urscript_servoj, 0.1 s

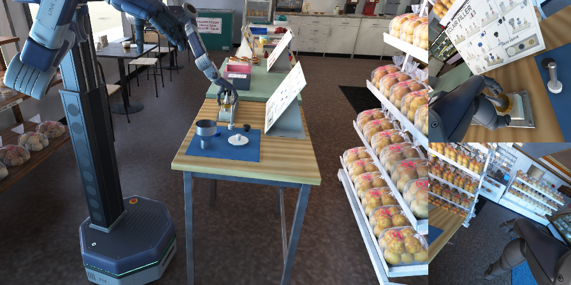R joints 66 77 -33 94 76 -97 12, 493 -359 1323, 17 21 -96, 98 8 19, 96, tips 15 -12 123, 21 106 124, 4 106 125, -13 107 122, -28 104 102. L joints 70 82 -133 101 22 -51 106, 440 373 911, 0 0 -100, -84 -55 0, 55, tips 15 -12 124, 23 -81 125, 6 -82 125, -10 -40 66, -22 -39 60. Torso joints 709. Base. Camera 849 -998 1460, -28 83 -48, 94 34 2
servoj([1.1458, 1.3482, -0.5784, 1.6343, 1.3283, -1.6922, 0.2133]) # right
rq_move(0) # right
set_thumb([0.015, -0.012, 0.123]) # right
set_index([0.021, 0.106, 0.124]) # right
set_middle([0.004, 0.106, 0.125]) # right
set_ring([-0.013, 0.107, 0.122]) # right
set_little([-0.028, 0.104, 0.102]) # right
servoj([1.2202, 1.4372, -2.3135, 1.7701, 0.3822, -0.8900, 1.8566]) # left
rq_move(110) # left
set_thumb([0.015, -0.012, 0.124]) # left
set_index([0.023, -0.081, 0.125]) # left
set_middle([0.006, -0.082, 0.125]) # left
set_ring([-0.010, -0.040, 0.066]) # left
set_little([-0.022, -0.039, 0.060]) # left
set_torso([0.709])
set_base([0.000, 0.000, 0.0000])

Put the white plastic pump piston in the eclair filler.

servoj([1.2668, 1.4681, -2.2335, 1.8364, 0.4504, -0.9404, 1.7699]) # left
rq_move(109) # left
set_index([0.023, -0.082, 0.125]) # left
set_ring([-0.010, -0.040, 0.065]) # left
set_little([-0.022, -0.039, 0.059]) # left
set_base([0.000, 0.000, 0.0002])
